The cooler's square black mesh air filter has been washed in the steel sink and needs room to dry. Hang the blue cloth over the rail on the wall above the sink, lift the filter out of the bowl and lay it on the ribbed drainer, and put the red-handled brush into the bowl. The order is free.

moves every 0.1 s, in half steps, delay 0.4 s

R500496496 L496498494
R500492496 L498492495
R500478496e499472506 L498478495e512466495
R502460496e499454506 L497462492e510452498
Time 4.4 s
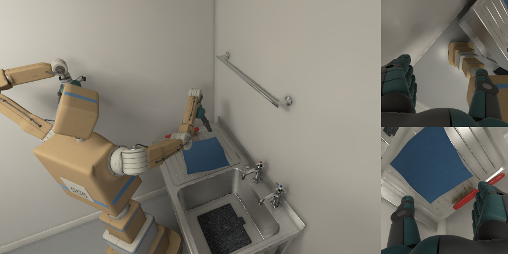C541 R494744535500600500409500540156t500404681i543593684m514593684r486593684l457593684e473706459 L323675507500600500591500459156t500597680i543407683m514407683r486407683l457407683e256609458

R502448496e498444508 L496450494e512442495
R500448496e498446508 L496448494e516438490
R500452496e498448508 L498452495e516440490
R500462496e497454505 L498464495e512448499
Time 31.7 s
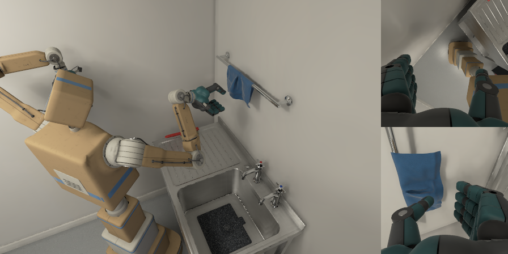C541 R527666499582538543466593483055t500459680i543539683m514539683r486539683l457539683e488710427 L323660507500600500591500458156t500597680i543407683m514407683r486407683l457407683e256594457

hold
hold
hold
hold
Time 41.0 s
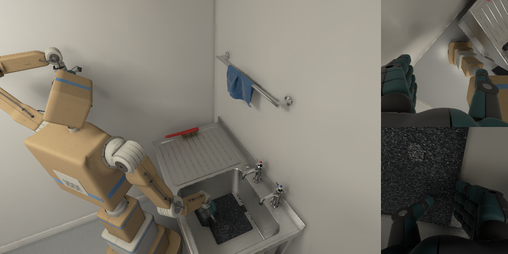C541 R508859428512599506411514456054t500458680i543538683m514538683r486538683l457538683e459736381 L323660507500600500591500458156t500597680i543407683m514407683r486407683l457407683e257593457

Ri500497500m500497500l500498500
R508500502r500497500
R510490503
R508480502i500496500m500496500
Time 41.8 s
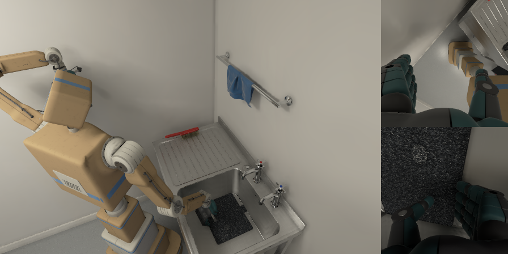C541 R510858429514599506411515458056t500458680i543540684m514540683r486540683l457540683e460736381 L323660507500600500591500459156t500597680i543407683m514407683r486407683l457407683e257592457

R507434499514498478500m500498500r500498500
R508432502514498476500i500494500
R512430504514498473500
R512430504515496471500
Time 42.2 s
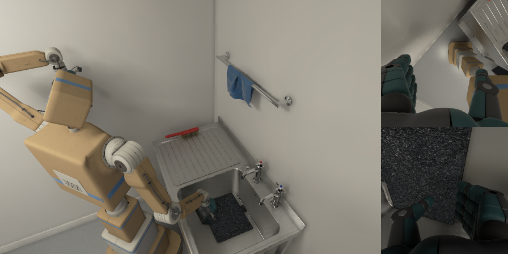C541 R510851429519598509411521459056t500458680i543541684m514541684r486541684l457541684e456736371 L323660507500600500591500458156t500597680i543407683m514407683r486407683l457407683e257593457

R512434508510490471500i500493499
R512442508506484471500
R512448511504480471500i500492499
R515450510504478471500
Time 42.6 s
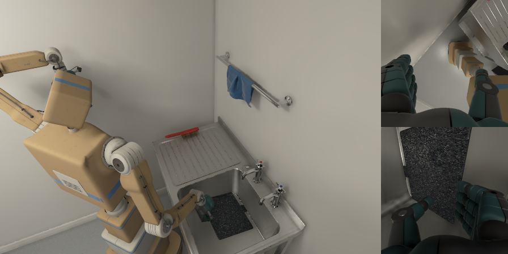C541 R511836428534592518416538462057t500458680i543541684m514541684r486541684l457541684e448734357 L323660507500600500591500459156t500597680i543407683m514407683r486407683l457407683e257593457

R525446513501478471500
R534442517500480473500i500492499
R546442524496480478500i500492499
R558444527493480483500i500492499
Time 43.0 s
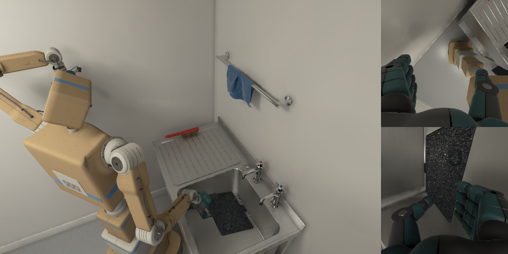C541 R512824430549584525428555457056t500458680i543540684m514540684r486540684l457540684e440733350 L323660507500600500591500459156t500597680i543407683m514407683r486407683l457407683e258592457

R569444533491480491500
R574452531487482498500
R571462532486486497500
R557478529484494496500i500495500
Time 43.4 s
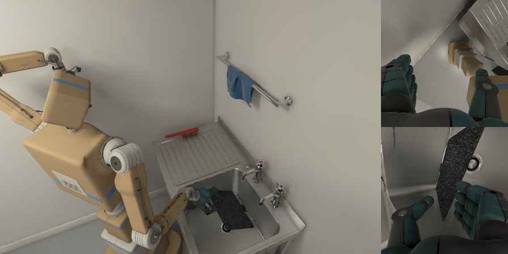C541 R516811432559576528443563447055t500458680i543539683m514539683r486539683l457539683e439732347 L322660506500600500591500459156t500597680i543407683m514407683r486407683l457407683e258592457

R537498524485502495500i500496500
R520512517484508492500
R509520513482510491500i500497500
R507512508480512490500i500498500
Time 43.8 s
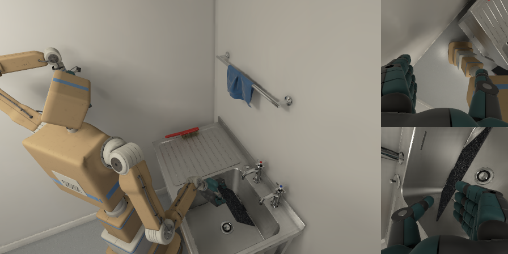C541 R529799438559578523450557434053t500458680i543537683m514537683r486537683l457537683e454730350 L323660506500600500591500459156t500597680i543407683m514407683r486407683l457407683e258591456

R504508505480514490500i500501500
R503506504481514493500
R502502501489516495500i500501500
R504496497500520496500i500501500m500501500r500501500l500501500
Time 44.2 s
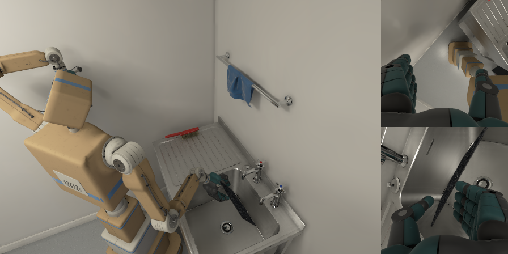C541 R534800442563577506449548429053t500458680i543537683m514537683r486537683l457537683e455735365 L323660507500600500591500459156t500597680i543407683m514407683r486407683l457407683e257593457

R504492493508520497500
R505488491514518498500
R505488489516518499500
R505490489515520501500
